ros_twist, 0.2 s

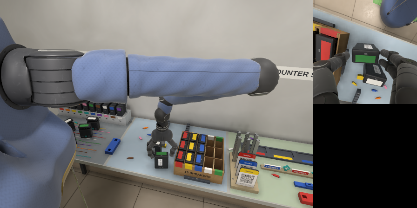R 450 -485 102, 1 1 -100, -2 100 1, 85, tips 0 -55 177, 15 53 178, -15 53 178. Base. Camera -378 -494 923, 86 4 -51, 4 -100 -1

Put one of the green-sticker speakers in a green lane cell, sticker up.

twist: {linear: {x: 0.001, y: 0.000, z: -0.002}, angular: {x: 0.00, y: 0.00, z: 0.00}}
gripper: {position: 0.075}
thumb: {thumb_x: 0.000, thumb_y: 0.013, thumb_z: 0.000}
index: {index_x: 0.000, index_y: -0.013, index_z: 0.000}
middle: {middle_x: 0.000, middle_y: -0.013, middle_z: 0.000}
cmd_vel: {linear: {x: 0.000, y: 0.000}, angular: {z: 0.00}}
